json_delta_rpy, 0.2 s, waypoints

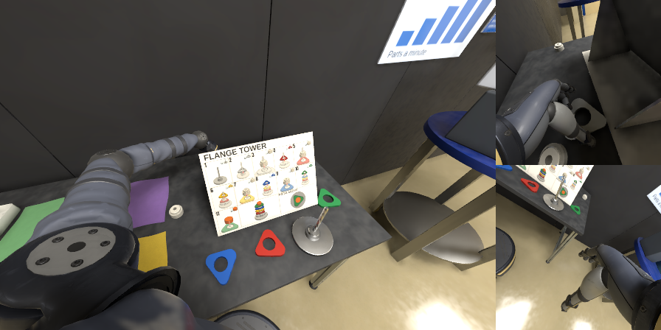R 283 -488 201, 0 0 -100, 77 64 0, 96, tips 15 -12 123, 21 106 124, 4 106 125, -13 107 122, -28 104 102. L 557 369 37, -22 -35 -91, -85 53 0, 72, tips 15 12 123, 15 -106 124, 6 -43 74, -10 -40 66, -21 -39 60. Base. Head 30 42. Camera 123 42 586, 64 37 -67, 50 -87 0

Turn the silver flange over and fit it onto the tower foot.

{"right": {"position": {"x": -0.1, "y": 0.1, "z": 0.1}, "rotation": {"roll": 0.0, "pitch": 0.0, "yaw": -0.5}, "thumb": {"thumb_x": -0.1, "thumb_y": 0.1, "thumb_z": 0.0}, "index": {"index_x": 0.0, "index_y": -0.1, "index_z": 0.0}, "middle": {"middle_x": -0.1, "middle_y": 0.0, "middle_z": 0.0}, "ring": {"ring_x": -0.1, "ring_y": -0.1, "ring_z": 0.0}, "little": {"little_x": -0.1, "little_y": 0.0, "little_z": 0.0}}, "left": {"position": {"x": 0.3, "y": -0.8, "z": -9.1}, "rotation": {"roll": 2.5, "pitch": -2.3, "yaw": 0.4}, "thumb": {"thumb_x": 0.0, "thumb_y": 0.2, "thumb_z": 0.5}, "index": {"index_x": 0.0, "index_y": -0.2, "index_z": 0.3}, "middle": {"middle_x": 0.0, "middle_y": -0.2, "middle_z": -0.6}, "ring": {"ring_x": 0.0, "ring_y": -0.1, "ring_z": -0.6}, "little": {"little_x": 0.7, "little_y": -0.2, "little_z": -0.4}}, "head": {"pan": -0.4, "tilt": -0.1}}
